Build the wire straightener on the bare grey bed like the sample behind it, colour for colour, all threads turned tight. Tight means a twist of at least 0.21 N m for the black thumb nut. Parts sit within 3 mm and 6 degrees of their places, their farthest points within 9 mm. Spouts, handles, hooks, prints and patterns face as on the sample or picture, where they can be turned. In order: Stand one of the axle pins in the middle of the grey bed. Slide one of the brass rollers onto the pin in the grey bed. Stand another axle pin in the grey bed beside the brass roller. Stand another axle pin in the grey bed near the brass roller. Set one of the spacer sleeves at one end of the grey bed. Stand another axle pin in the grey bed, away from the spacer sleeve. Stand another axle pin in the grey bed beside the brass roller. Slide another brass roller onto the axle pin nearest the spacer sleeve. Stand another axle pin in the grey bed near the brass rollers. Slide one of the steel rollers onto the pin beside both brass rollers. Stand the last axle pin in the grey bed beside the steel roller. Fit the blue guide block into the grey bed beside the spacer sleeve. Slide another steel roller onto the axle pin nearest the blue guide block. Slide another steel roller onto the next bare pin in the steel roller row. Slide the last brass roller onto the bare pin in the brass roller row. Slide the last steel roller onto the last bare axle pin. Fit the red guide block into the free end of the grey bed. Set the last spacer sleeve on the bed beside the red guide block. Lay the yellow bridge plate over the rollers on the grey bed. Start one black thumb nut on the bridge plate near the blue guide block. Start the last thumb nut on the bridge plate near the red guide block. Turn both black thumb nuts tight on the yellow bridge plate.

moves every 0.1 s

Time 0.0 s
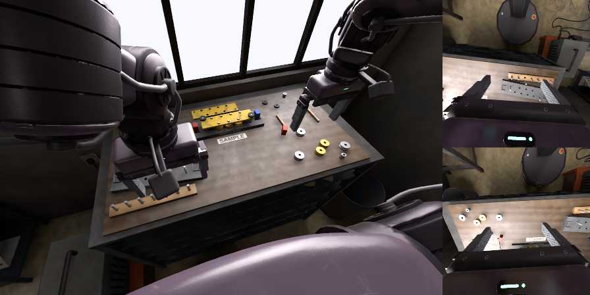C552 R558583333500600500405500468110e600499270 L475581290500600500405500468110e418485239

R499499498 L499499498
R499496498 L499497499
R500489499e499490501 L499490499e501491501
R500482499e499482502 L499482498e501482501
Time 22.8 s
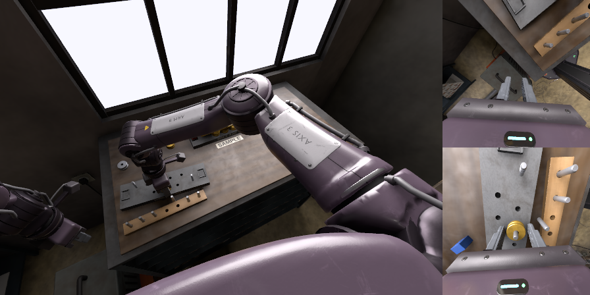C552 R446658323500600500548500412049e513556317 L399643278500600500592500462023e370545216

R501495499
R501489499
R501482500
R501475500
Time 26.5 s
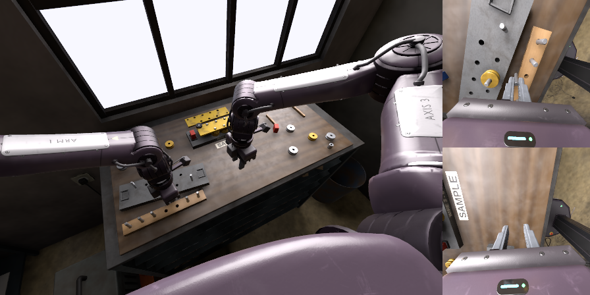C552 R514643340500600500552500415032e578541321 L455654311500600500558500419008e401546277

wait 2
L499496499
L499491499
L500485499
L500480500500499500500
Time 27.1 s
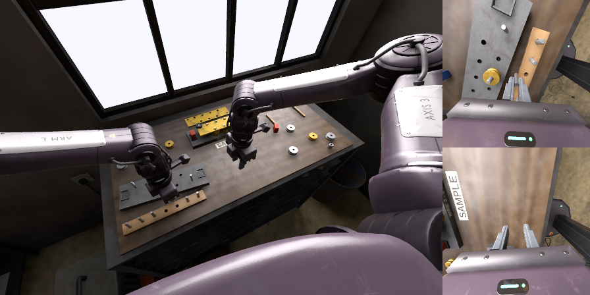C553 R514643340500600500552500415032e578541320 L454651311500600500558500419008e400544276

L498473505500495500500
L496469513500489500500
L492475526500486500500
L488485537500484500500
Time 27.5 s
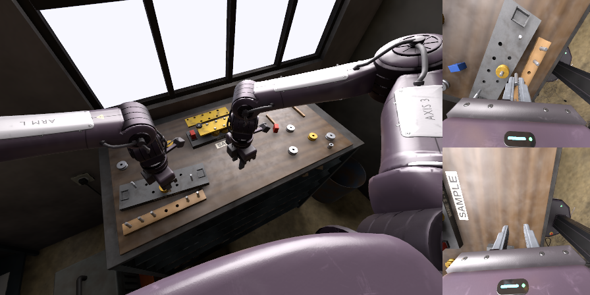C552 R514643340500600500552500415032e578541321 L452638318500600500569500428008e400539276

R500500500 L488501540500484500500
L489516535500485500500
L493522521501488501500
L497519508501492501500
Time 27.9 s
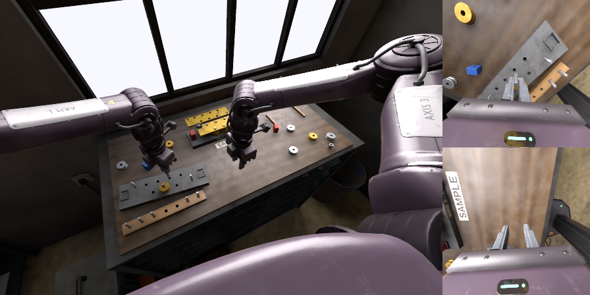C553 R514643340500600500552500415032e578541320 L448643332500600499584500445008e406544279

L498511501501496500500
hold
hold
hold
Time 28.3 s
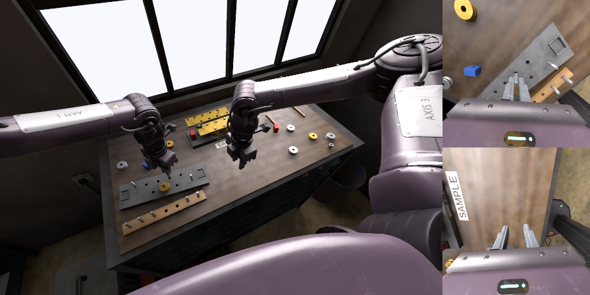C552 R514643340500600500552500415032e578541321 L448646334500600500585500448008e406546280

hold
hold
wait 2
L499499498
hold
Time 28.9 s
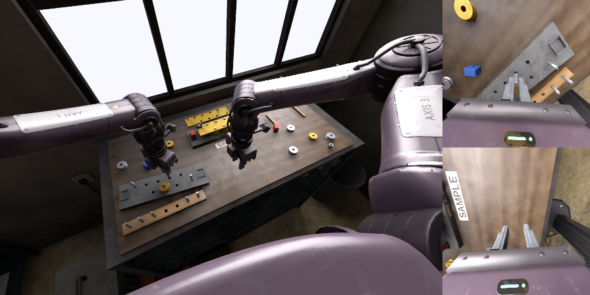C553 R514643340500600500552500415032e578541320 L448646333500600500585500448008e406546280

hold
hold
L499503499
L499506498e503503502
L499507498e503503502
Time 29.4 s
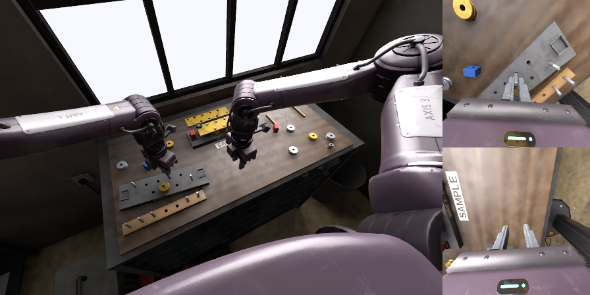C553 R514643340500600500552500415032e578541320 L447648333500600500585500448008e406546280

L500506499e503502502
L500506499
L500507498
L500506498
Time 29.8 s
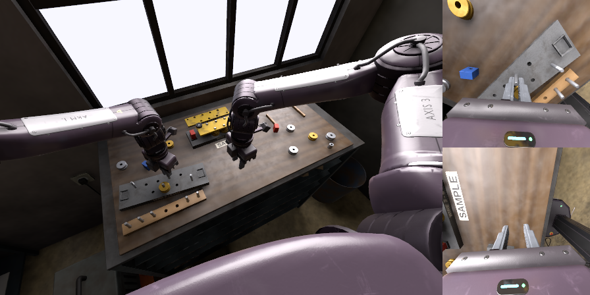C553 R514642340500600500552500415032e578540320 L448650333500600500585500448008e407547281

L499505498
L499502499
hold
hold
L500500499500500500511
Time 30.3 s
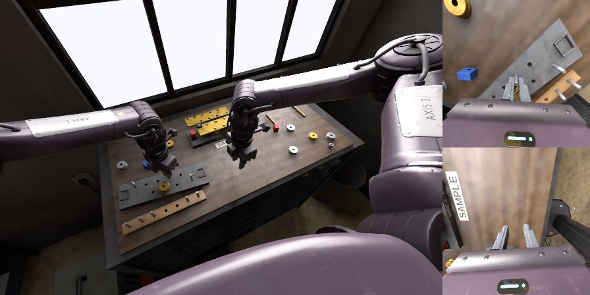C552 R514642340500600500552500415032e578540320 L448652334500600500585500448008e407548281

hold
hold
hold
hold
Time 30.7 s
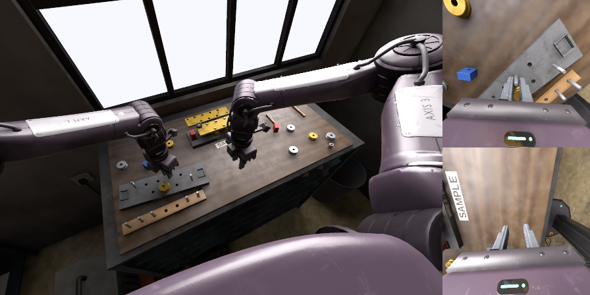C553 R514642340500600500552500415032e578540320 L448652334500600499585500448019e408548281

hold
R506499500e501497499 L499494498
R518499504 L499486498
R531499508 L503482495501498500504
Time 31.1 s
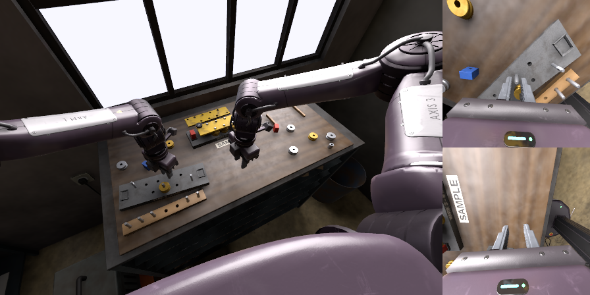C553 R518642341500600500552500415032e581540319 L448649333500600500585500448019e407546281

R542501512500499500500 L508486490500495500500
R549502514 L513491485500491500500
R550503515 L518495480500489500500
R549503515500499500500 L519498477500488500500
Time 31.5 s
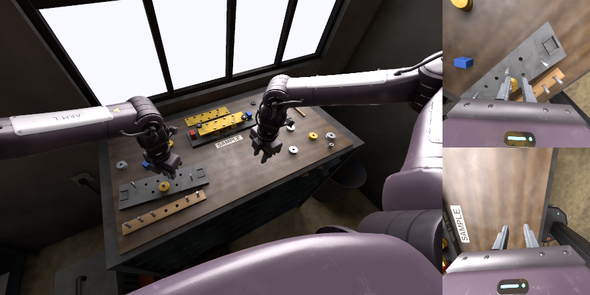C553 R536643347500600500553500415032e594542311 L452645329500600500590500457023e405545280

R549504515 L519499476500487500500
R548504515500499499500 L519499476500487500500
R549504515e517512486 L520500477500487500500
R549505514501499499500 L519501478500488500500e506502504
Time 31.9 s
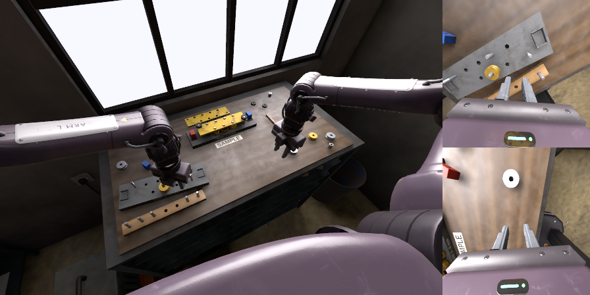C552 R560646355500600499554500416032e604546304 L462645318500600500598500478023e405548280

R549506514 L517502480500490500500e507496504
R549505515500499500500 L513503484500492500500e507496504
R549504515500499500500 L508504489500494500500e505501503
R548504515 L504504493500496500500e505503503
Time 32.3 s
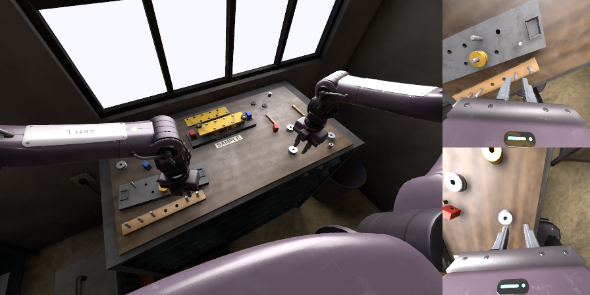C552 R583648363500600499555500417032e607548300 L468646311499600500600501491023e407546282

R548504514501499499500e498506503
R548503515501498499500e496509506
R550503514e491511510
R548502515500499500500e484509516
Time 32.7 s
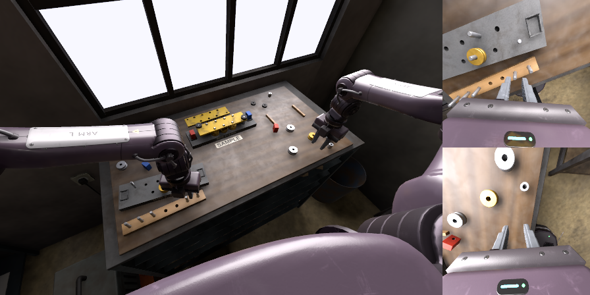C553 R605651370500600500557500418032e606551301 L468647310499600500600501492023e408547282

R547504513e479510522
R539504512e476511523
R527506508e477514520
R514505504501499499500e483513513
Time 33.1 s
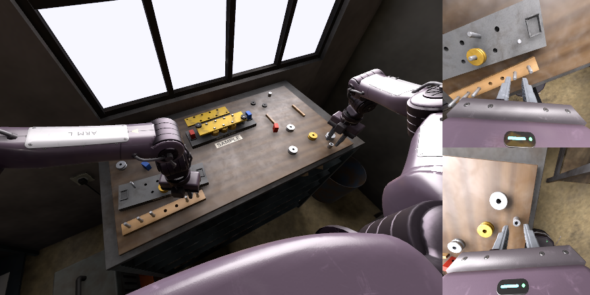C553 R622653375500600499558500418032e598555309 L468647310499600500600501492023e407547281

R505501499
hold
hold
R499499498
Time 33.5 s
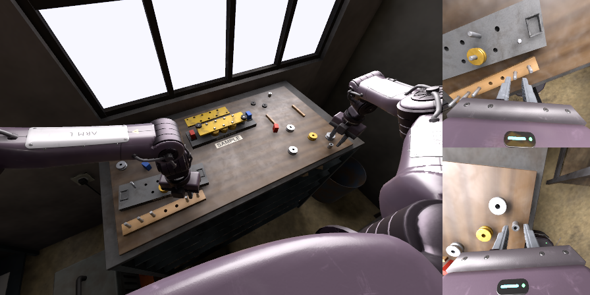C553 R624654376500600500558500419032e597557310 L468647310499600500600501492023e407547282

hold
hold
hold
R498498497
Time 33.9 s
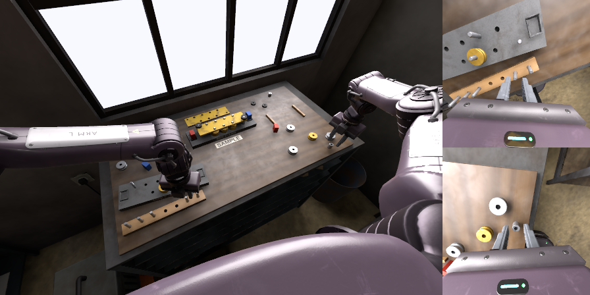C553 R624655376500600500558500419032e597557310 L468647310499600500600501492023e407547281

R497497496
R497497496
hold
hold
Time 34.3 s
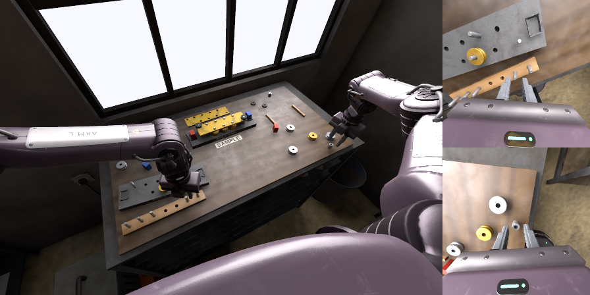C553 R623654375500600500558500419032e597556309 L468647310499600500600501492023e407547282

R497508497 L498509499
R497517496 L496517499
R497515497 L497515499
R498508498 L499509499500500499500
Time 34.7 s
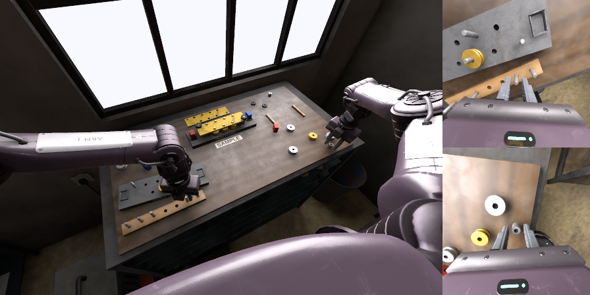C553 R623660375500600500558499419032e596559310 L467653310500600500600500492023e408550282

hold
R499499497
R499499497500500500468 L500499499500500500477
hold
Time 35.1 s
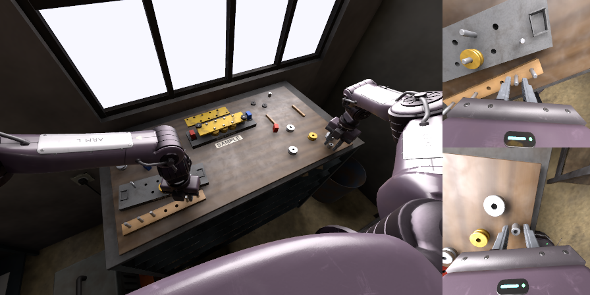C552 R623661375500600500558500419032e596560310 L467653311500600500600500492023e408551282

hold
R499498498
hold
hold
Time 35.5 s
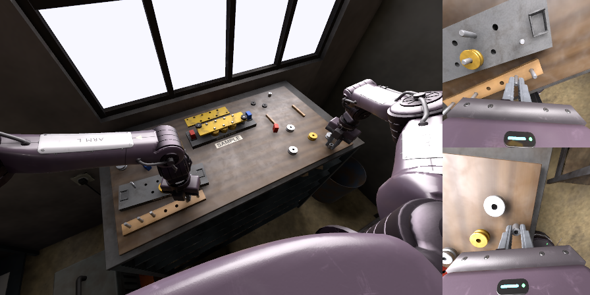C553 R623661375500600499558499419017e595560310 L467653311500600500600500492008e408551282

hold
hold
R499497498 L499499498
R499492498 L499496498
R498488497 L499491499
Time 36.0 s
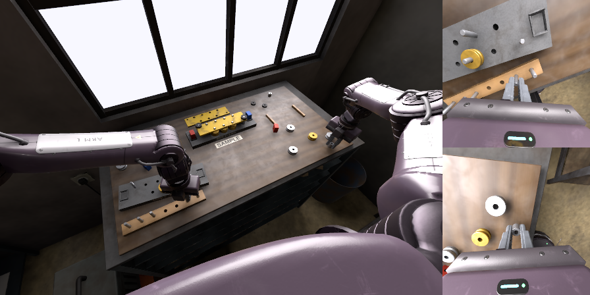C553 R623659375500600500558499419016e596559310 L467652310500600500600500492008e407551281

R498491496 L499485499
R499496497 L498482500500499500500
L492485509500495500500
L483491519500491500500
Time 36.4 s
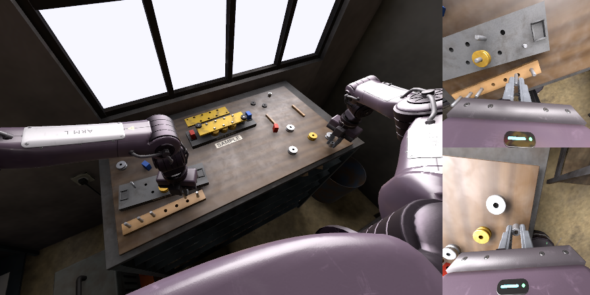C552 R623658375500600499558500419016e596558310 L465646314500600500600500497008e406547281

L477495526500489500500
L476498528500488500500
R499498497 L481500522501490500500
L487501513501493500500
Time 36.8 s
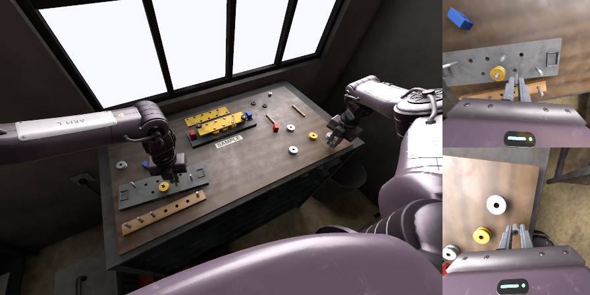C553 R623658375500600499558499419016e597558309 L456646324500600500599500513008e405547279

L494500506
hold
hold
hold
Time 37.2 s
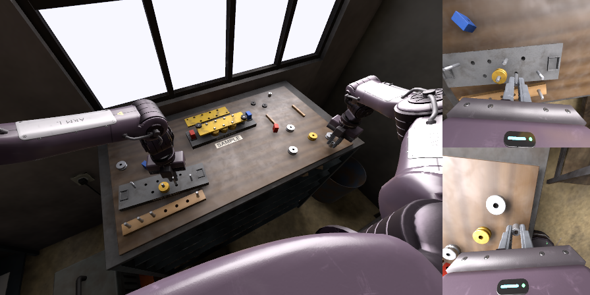C553 R623658375500600499558499419016e597558310 L455646326500600500599500515008e404548280

L499503498
L499507498e505501503
L499507498
L499506499
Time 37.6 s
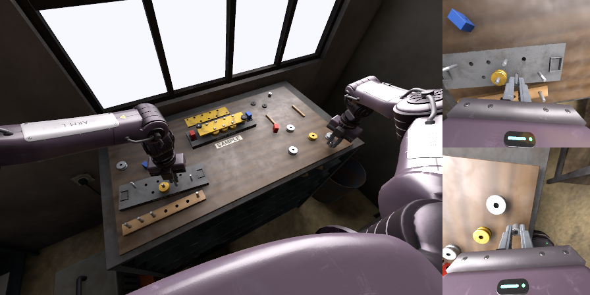C553 R623658375500600499558499419016e597558310 L455649326500600500599500515008e405548280

L500507499
L500507498
L499506498
L499504498
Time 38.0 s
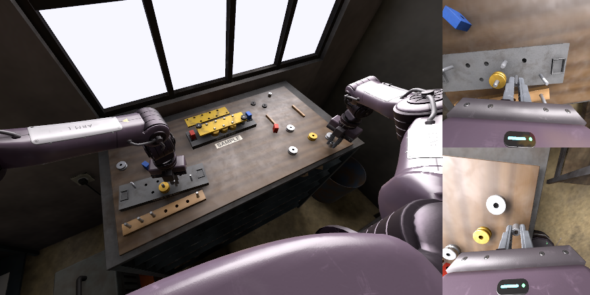C553 R623658375500600499558499419016e597558310 L455652326500600500599500515008e406550280

L500502498
hold
hold
L499500498500500500511
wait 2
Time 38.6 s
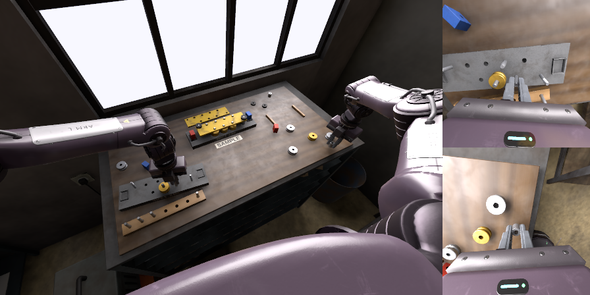C553 R623658375500600499558499419016e596558310 L455652326500600500599500515014e406550281

hold
hold
L500499499
R494495496 L500494499
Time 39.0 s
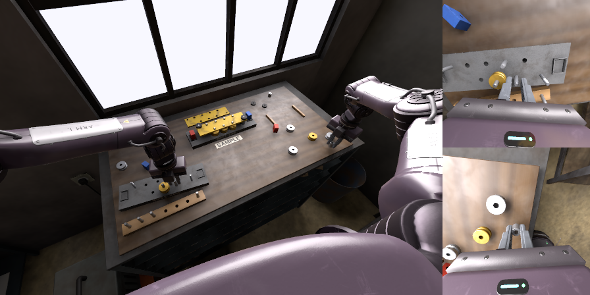C553 R623658375500600499558499419016e597558310 L455652326500600500599500515019e406550281

R484491493 L500486499
R471489489 L496482494500499500504
R458491485 L489484486500497500500
R450493483 L482489479500495500500
